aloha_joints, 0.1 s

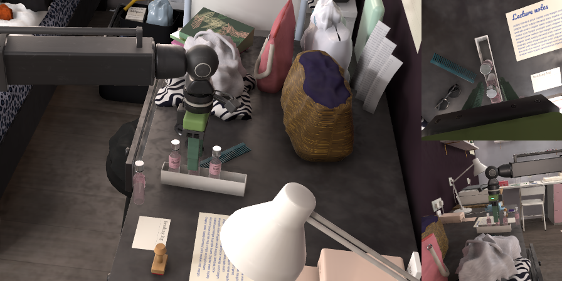R joints 89 274 0 -90 15, 64 -796 79, 0 -1 -100, -97 24 0, 44. Torso joints 585. Camera -1209 -650 1082, 80 -11 -60, -8 -99 7
[1.554, 0.274, 0.000, -1.562, 0.263, 0.40, 0.585]

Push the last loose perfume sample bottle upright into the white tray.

[1.554, 0.274, 0.000, -1.562, 0.263, 0.40, 0.613]
